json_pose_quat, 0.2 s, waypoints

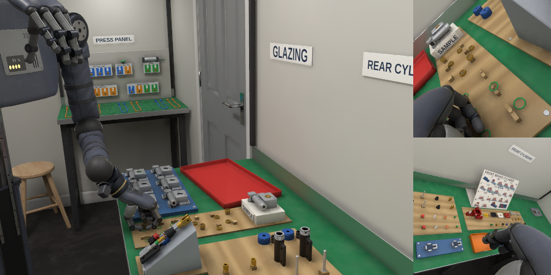R 460 -218 511, 0 0 -100, 100 0 0, 96, tips 15 -12 123, 21 106 124, 4 106 125, -13 107 122, -28 104 102. L 407 86 -5, 3 1 -100, -82 -57 -3, 1, tips 17 -34 106, 19 -57 107, 7 -43 71, -10 -41 64, -21 -39 58. Base. Camera 1046 -774 566, -43 86 -27, 90 44 -3
{"right": {"position": [0.460, -0.218, 0.511], "rotation": [0.000, -0.708, -0.707, 0.000], "gripper": 0.096, "thumb": [0.015, -0.012, 0.123], "index": [0.021, 0.106, 0.124], "middle": [0.004, 0.106, 0.125], "ring": [-0.013, 0.107, 0.122], "little": [-0.028, 0.104, 0.102]}, "left": {"position": [0.407, 0.086, -0.005], "rotation": [0.011, -0.885, 0.465, -0.008], "gripper": 0.001, "thumb": [0.017, -0.034, 0.106], "index": [0.019, -0.057, 0.107], "middle": [0.007, -0.043, 0.071], "ring": [-0.010, -0.041, 0.064], "little": [-0.021, -0.039, 0.058]}, "base": [0.000, 0.000, 0.000]}

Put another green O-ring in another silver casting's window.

{"right": {"position": [0.461, -0.217, 0.511]}, "left": {"position": [0.406, 0.087, 0.000], "rotation": [0.011, -0.885, 0.465, -0.006], "gripper": 0.000, "index": [0.019, -0.056, 0.107], "middle": [0.006, -0.043, 0.071], "little": [-0.021, -0.039, 0.057]}}
